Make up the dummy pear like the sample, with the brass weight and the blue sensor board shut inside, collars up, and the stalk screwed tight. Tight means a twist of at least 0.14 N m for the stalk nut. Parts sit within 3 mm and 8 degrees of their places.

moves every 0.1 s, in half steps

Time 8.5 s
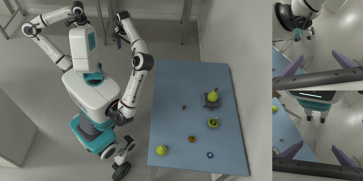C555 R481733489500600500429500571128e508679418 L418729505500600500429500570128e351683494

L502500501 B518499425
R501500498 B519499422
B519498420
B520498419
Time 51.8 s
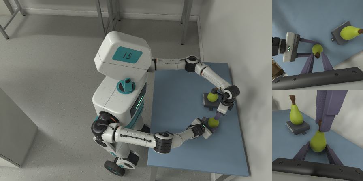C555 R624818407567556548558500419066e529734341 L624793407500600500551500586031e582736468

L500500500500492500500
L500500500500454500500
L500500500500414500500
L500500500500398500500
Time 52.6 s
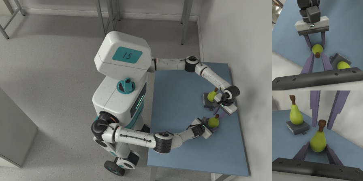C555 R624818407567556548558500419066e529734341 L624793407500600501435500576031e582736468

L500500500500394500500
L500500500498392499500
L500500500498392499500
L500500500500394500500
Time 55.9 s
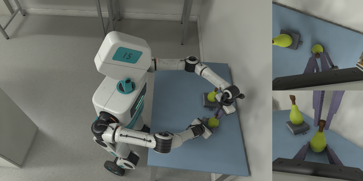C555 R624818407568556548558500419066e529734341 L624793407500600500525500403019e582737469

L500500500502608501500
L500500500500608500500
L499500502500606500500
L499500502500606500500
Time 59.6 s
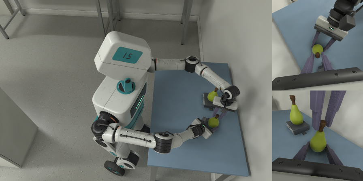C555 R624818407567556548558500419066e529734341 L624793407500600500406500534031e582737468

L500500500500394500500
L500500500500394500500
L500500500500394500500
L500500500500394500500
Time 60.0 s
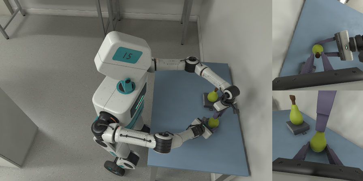C555 R624818407567556548558500419066e529734341 L624793407500600500415500447031e582737468

L500500500500394500500
L500500500500394500500
L500500500498394499500e500494506
L500500500498394499500
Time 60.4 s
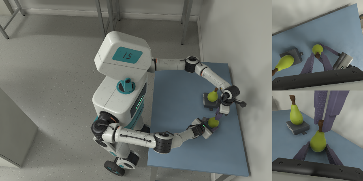C555 R624818407567556548558500419066e529734341 L624793407500600500480500402031e582737468

L500498500500394500500
L500500500500394500500
L500500500500394500500
L500500500500394500500
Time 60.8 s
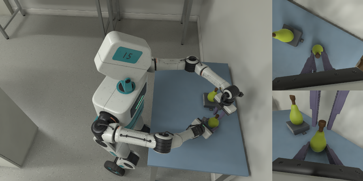C555 R624818407567556548558500419066e529734341 L624793407500600500548500412031e582737469

L498500499500394500500
L498500499500394500500
L500500500499394502500
L500500500499402502469
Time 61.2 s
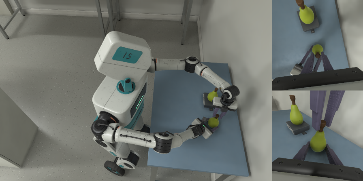C555 R624818407567556548558500419066e529734341 L624793407500600500599500484031e582737468

L500500500500438500500
hold
hold
L500500500500500500500
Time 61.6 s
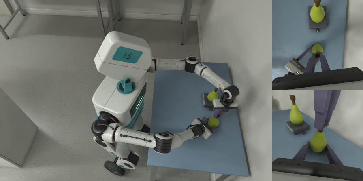C555 R624818407567556548558500419066e529734341 L624793407500600500600500502019e582738468

hold
L500500500500508500500
L500502500500544500500
L500502500500584500500
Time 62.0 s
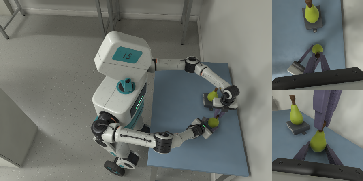C555 R624818407567556548558500419066e529734341 L624793407500600500598500479019e582738468

L500502500500604500500
L500502500500606500500
L500502500500606500500
L500502500500606500500
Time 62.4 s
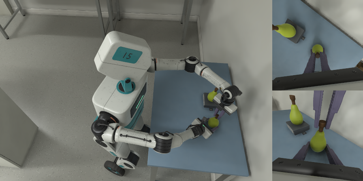C555 R624818407567556548558500419066e529734341 L624793407500600500552500415019e582737468

L500502500500606500500
L500502500500606500500
L500502500500606500500
L500500500500606500500
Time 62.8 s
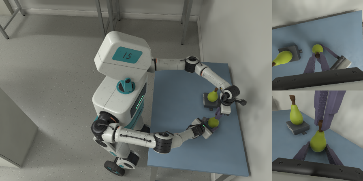C555 R624818407567556548558500419066e529734341 L624793407500600500475500403019e582737468

L500502500500606500500
L500502500500606500500
L500500500500606500500
L500500500500608500500
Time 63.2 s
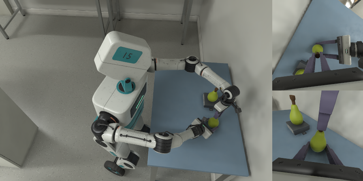C555 R624818407567556548558500419066e529734341 L624793407500600500412500452019e582737468

L500500500500608500500
L500502500500606500500
L500502500500606500500
L500502500500606500500
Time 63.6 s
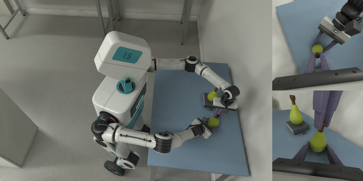C555 R624818407568556548558500419066e529734341 L624793407500600500405500530019e582736468

L500502500500606500500
L500502500500606500500
L500502500500606500500
L500502500500606500500
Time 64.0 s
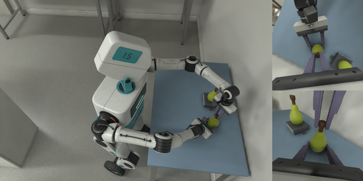C555 R624818407568556548558500419066e529734341 L624793407500600500456500590019e582736468

L500502500500606500500
L500502500500606500500
L500502500500606500500
L500502500500600500500
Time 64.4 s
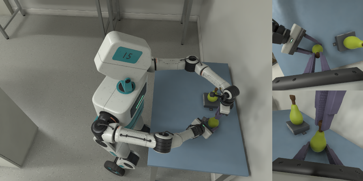C555 R624818407567556548558500419066e529734341 L624793407500600500534500594019e582736469

L500502500500562500500
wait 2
L500500500500500500500
hold
L500500500500500500512
hold
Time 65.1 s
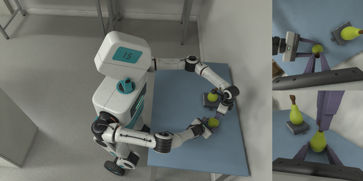C555 R624818407567556548558500419066e529734341 L624793407500600500550500587019e582736469

hold
hold
hold
hold
L500500500500492500500
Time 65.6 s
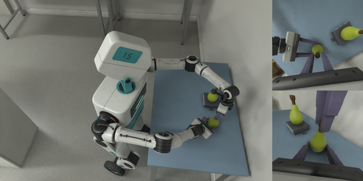C555 R624818407567556548558500419066e529734341 L624793407500600500550500587031e582736469

L500500500500454500500
L500500500500414500500
L500500500500396500500
L500500500500392500500
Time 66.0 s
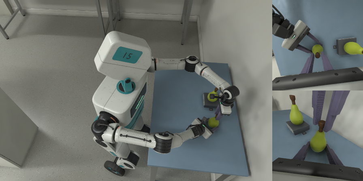C555 R624818407567556548558500419066e529734341 L624793407500600500498500600031e582736468

L500500500500392500500
L500500500500392500500
L500500500498392499500
L500500500498392499500
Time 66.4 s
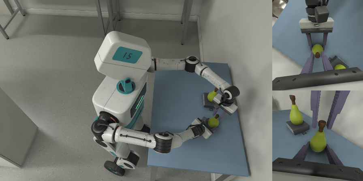C555 R624818407567556548558500419066e529734341 L624793407500600501433500574031e582737468

L500500500500392500500
L500500500500392500500
L500500500498392499500
L500500500498392499500
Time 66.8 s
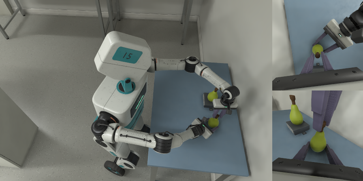C555 R624818407567556548558500419066e529734341 L624793407500600500400500491031e582737468

L500500500500392500500
L500500500500392500500
L500500500500392500500
L500500500500392500500
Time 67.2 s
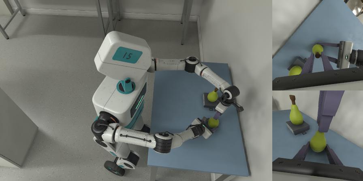C555 R624818407567556548558500419066e529734341 L624793407500600500439500421031e582737468

L500500500500390500500e500492500
L500500500498390499500
L500500500498392499500
L500502500500392500500
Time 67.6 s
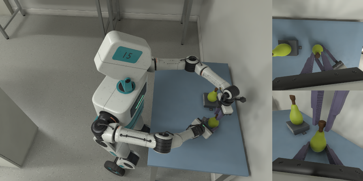C555 R624818407567556548558500419066e529734341 L624793407500600500518500402031e582737469

L500500500500392500500
L500500500500392500500
L499500502500392500500
L500500500500392500500
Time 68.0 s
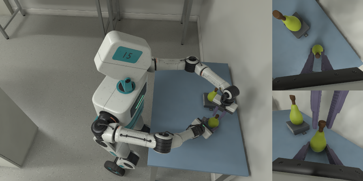C555 R624818407567556548558500419066e529734341 L624793407500600500584500446031e582737469

L500500500500392500500
L500500500499400502492
L500500500499438502500
L500500500500478500500
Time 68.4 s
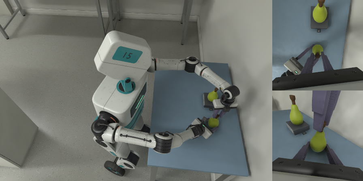C555 R624818407567556548558500419066e529734341 L624793407500600500599500511024e582738468

L500500500500496500492
hold
L500500500500502500492
hold
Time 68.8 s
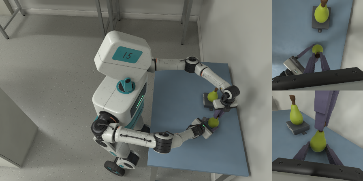C555 R624818407567556548558500419066e529734341 L624793407500600500599500512019e582738468

hold
L500500500500506500500
L500500500500544500500
L500500500500586500500
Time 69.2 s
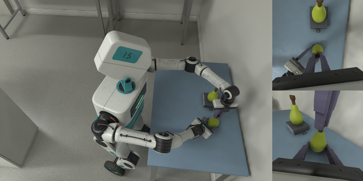C555 R624818407567556548558500419066e529734341 L624793407500600500600500498019e582738468

L500500500500602500500
L500500500500606500500
L500500500500606500500
L500500500500606500500
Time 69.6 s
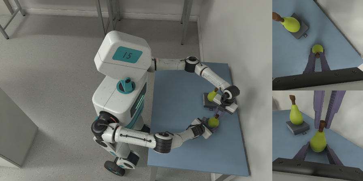C555 R624818407567556548558500419066e529734341 L624793407500600500575500434019e582737468

L500500500500606500500
L500500500500606500500
L500500500500606500500
L500500500500606500500
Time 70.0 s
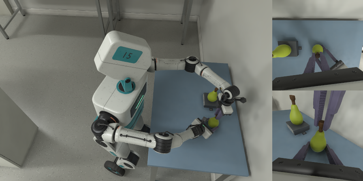C555 R624818407567556548558500419066e529734341 L624793407500600500495500400019e582737468

L499500502500606500500
L499500502501606498500
L500500500501606498500
L500500500502608501500
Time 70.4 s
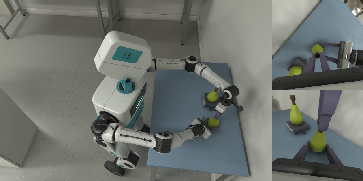C555 R624818407568556548558500419066e529734341 L624793407500600500424500435019e582737469

L500500500502608501500
L500500500500606500500
L499500502500606500500
L500500500500606500500
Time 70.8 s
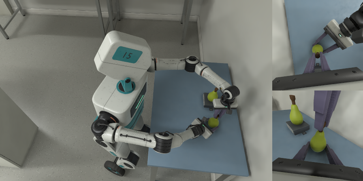C555 R624818407568556548558500419066e529734341 L624793407500600500401500510019e582736468

L500500500500606500500
L500500500500606500500
L500500500500606500500
L500500500500608500500
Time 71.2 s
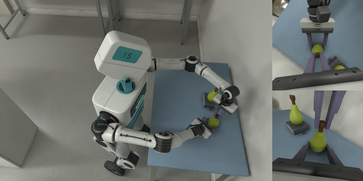C555 R624818407568556548558500418066e529734341 L624793407500600500431500572019e582736468

L500500500500608500500
L500500500500608500500
L500500500501608498500
L500500500501600498500
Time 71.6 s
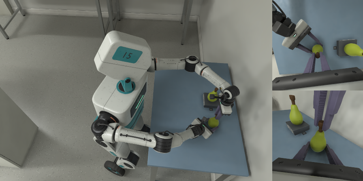C555 R624818407568556548558500418066e529734341 L624793407500600500514500599020e582736469

L500500500502562501500
L500500500502522501500
L500500500500506500500
hold
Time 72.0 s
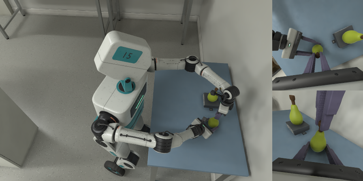C555 R624818407568556548558500418066e529734341 L624793407500600500541500591019e582736468

hold
L500502500500514500500
L500502500500530500500
L500500500500536500500
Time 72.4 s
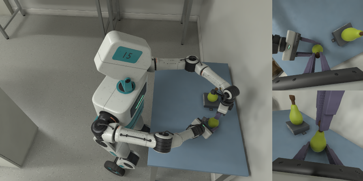C555 R624818407568556548558500418066e529734341 L624793407500600500550500587020e582736469

L500500500500534500500
L500500500500520500500
hold
hold
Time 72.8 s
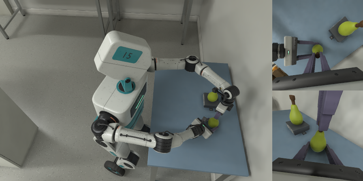C555 R624818407568556548558500418066e529734341 L624793407500600500563500578019e582736469

R500500500498498499530 L500500500500502500532
hold
hold
hold
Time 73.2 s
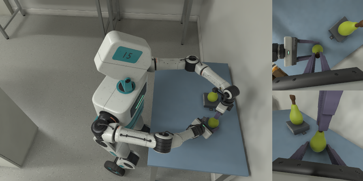C555 R624818407567556548558500419089e529734341 L624793407500600500563500578025e582736469

R500500500500500500500
hold
R498500499
R493494495 L500488500
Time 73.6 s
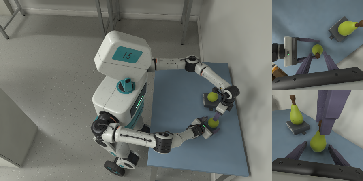C555 R624817406567556548558500419096e529734341 L624793407500600500563500577051e582736469

R485484488 L499474502
R472470482 L492456506
R464458477 L480444514
R459440471 L462442531
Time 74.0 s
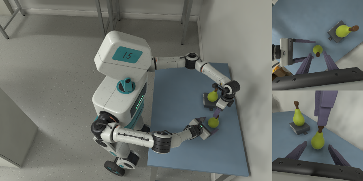C555 R617810402568556548558500419096e527724337 L621783409500600500563500577051e582732471

R455428470 L445450544
R455422470 L435456554e488474572
R457422470 L435462554e485470569
R467438478 L450472542e487480550
